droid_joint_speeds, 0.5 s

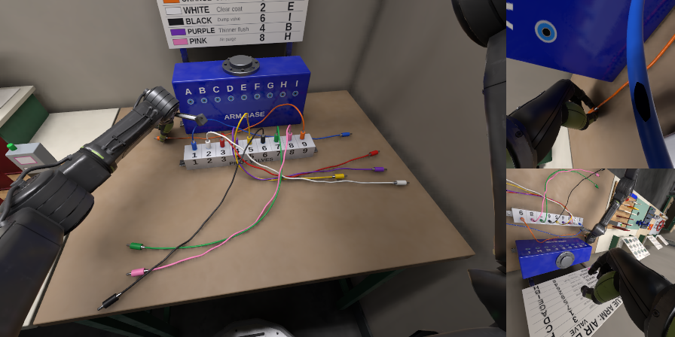R joints 123 12 -71 24 100 -98 -121, 634 -162 477, 80 -2 -60, -39 75 -54, 15, tips 15 26 124, 15 68 125, 6 44 74, -10 40 66, -22 39 60. L joints 70 14 -64 51 24 -71 28, 704 199 15, 2 41 -91, -100 4 0, 0, tips 15 -38 124, 16 -60 125, 6 -44 68, -10 -40 60, -21 -40 54. Torso joints 389. Base. Head -8 49. Camera 102 -11 505, 65 -9 -75, -14 -99 0

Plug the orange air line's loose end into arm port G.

[0.00, 0.00, 0.00, 0.01, 0.00, 0.00, 0.00, 0.85, 0.000, 0.000, 0.000, 0.000, 0.000, 0.000, 0.000, 0.000, 0.000, 0.000, 0.000, 0.000, 0.000, 0.000, 0.000, -0.02, 0.12, 0.02, 0.17, 0.06, -0.01, -0.10, 1.00, 0.000, 0.000, 0.000, 0.000, 0.000, 0.000, 0.000, 0.000, -0.006, 0.000, -0.002, -0.005, -0.002, -0.002, -0.007, 0.000, 0.000, 0.000, 0.000, 0.00, 0.00]
